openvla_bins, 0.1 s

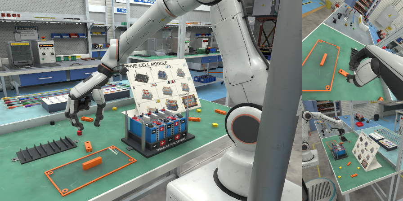R -235 85 839, 1 96 29, -92 12 -37, 39, tips 21 36 177, 33 96 178, 9 96 178, -14 57 94, -30 55 84. Base. Camera 438, 1 -95 -30

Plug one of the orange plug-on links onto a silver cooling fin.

126 136 130 128 128 128 72 128 128 128 128 128 128 128 128 128 128 128 128 128 128 128 128 128 128
